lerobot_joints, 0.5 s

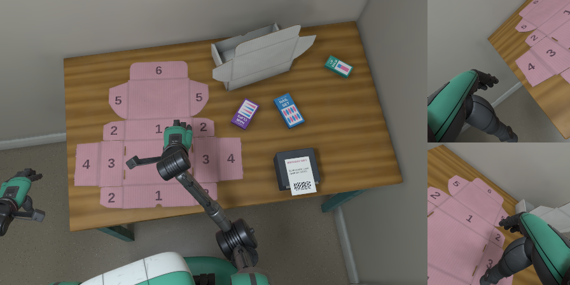R joints 43 -2 -30 114 -3 -114 28, 496 -28 986, 0 0 -100, 100 0 0, 96, tips 15 -12 123, 21 106 124, 4 106 125, -13 107 122, -28 104 102. L joints -15 47 37 136 55 -86 14, 386 378 940, 0 0 -100, -100 0 0, 96, tips 15 12 123, 21 -106 124, 4 -106 125, -13 -107 122, -28 -104 102. Torso joints 238. Base. Camera 137 -127 2111, 31 -1 -95, -5 -100 0
{"right_j1.pos": 42.7, "right_j2.pos": -2.4, "right_j3.pos": -29.7, "right_j4.pos": 114.4, "right_j5.pos": -3.3, "right_j6.pos": -113.9, "right_j7.pos": 28.3, "right_grip.pos": 100, "right_thumb_x.pos": 14.9, "right_thumb_y.pos": -12.0, "right_thumb_z.pos": 123.1, "right_index_x.pos": 21.1, "right_index_y.pos": 105.6, "right_index_z.pos": 124.2, "right_middle_x.pos": 3.9, "right_middle_y.pos": 106.3, "right_middle_z.pos": 125.3, "right_ring_x.pos": -12.6, "right_ring_y.pos": 106.7, "right_ring_z.pos": 121.6, "right_little_x.pos": -28.2, "right_little_y.pos": 104.3, "right_little_z.pos": 102.2, "left_j1.pos": -14.7, "left_j2.pos": 47.2, "left_j3.pos": 36.8, "left_j4.pos": 135.8, "left_j5.pos": 54.8, "left_j6.pos": -85.8, "left_j7.pos": 14.1, "left_grip.pos": 100, "left_thumb_x.pos": 15.0, "left_thumb_y.pos": 12.0, "left_thumb_z.pos": 123.1, "left_index_x.pos": 21.1, "left_index_y.pos": -105.7, "left_index_z.pos": 124.2, "left_middle_x.pos": 4.0, "left_middle_y.pos": -106.2, "left_middle_z.pos": 125.3, "left_ring_x.pos": -12.6, "left_ring_y.pos": -106.9, "left_ring_z.pos": 121.5, "left_little_x.pos": -28.2, "left_little_y.pos": -104.4, "left_little_z.pos": 102.2, "t1.pos": 238.0, "forward.pos": 0.0, "left.pos": 0.0, "turn_left.pos": 0.0}

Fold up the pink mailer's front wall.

{"right_j1.pos": 42.6, "right_j2.pos": -2.4, "right_j3.pos": -29.7, "right_j4.pos": 114.4, "right_j5.pos": -3.3, "right_j6.pos": -113.9, "right_j7.pos": 28.3, "right_grip.pos": 100, "right_thumb_x.pos": 14.9, "right_thumb_y.pos": -12.0, "right_thumb_z.pos": 123.1, "right_index_x.pos": 21.1, "right_index_y.pos": 105.6, "right_index_z.pos": 124.3, "right_middle_x.pos": 3.9, "right_middle_y.pos": 106.3, "right_middle_z.pos": 125.3, "right_ring_x.pos": -12.6, "right_ring_y.pos": 106.7, "right_ring_z.pos": 121.6, "right_little_x.pos": -28.2, "right_little_y.pos": 104.3, "right_little_z.pos": 102.2, "left_j1.pos": -14.7, "left_j2.pos": 47.2, "left_j3.pos": 36.8, "left_j4.pos": 135.9, "left_j5.pos": 54.7, "left_j6.pos": -85.8, "left_j7.pos": 14.1, "left_grip.pos": 100, "left_thumb_x.pos": 15.0, "left_thumb_y.pos": 12.0, "left_thumb_z.pos": 123.1, "left_index_x.pos": 21.1, "left_index_y.pos": -105.7, "left_index_z.pos": 124.2, "left_middle_x.pos": 4.0, "left_middle_y.pos": -106.2, "left_middle_z.pos": 125.3, "left_ring_x.pos": -12.6, "left_ring_y.pos": -106.9, "left_ring_z.pos": 121.5, "left_little_x.pos": -28.2, "left_little_y.pos": -104.4, "left_little_z.pos": 102.2, "t1.pos": 238.0, "forward.pos": 9.9, "left.pos": 26.1, "turn_left.pos": 0.0}
